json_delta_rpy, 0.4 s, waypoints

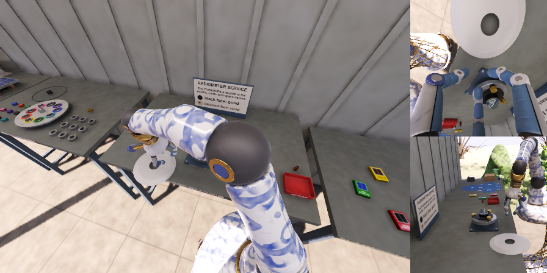R 312 442 145, 21 -6 -98, 98 -1 21, 40, tips 0 -28 147, 24 14 147, -24 14 146. Base. Head 17 48. Camera 15 174 673, 64 19 -74, 29 -96 0

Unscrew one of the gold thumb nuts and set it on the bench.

{"arm": {"position": {"x": 61.4, "y": -38.0, "z": -2.8}, "rotation": {"roll": 5.9, "pitch": 3.3, "yaw": -49.5}, "thumb": {"thumb_x": 0.0, "thumb_y": -0.5, "thumb_z": 0.0}, "index": {"index_x": 0.1, "index_y": -0.1, "index_z": -0.1}, "middle": {"middle_x": -0.1, "middle_y": 0.5, "middle_z": -0.1}}, "base": {"forward": 0.0, "left": 0.1, "turn_left": 0.0}, "head": {"pan": -0.1, "tilt": 0.0}}
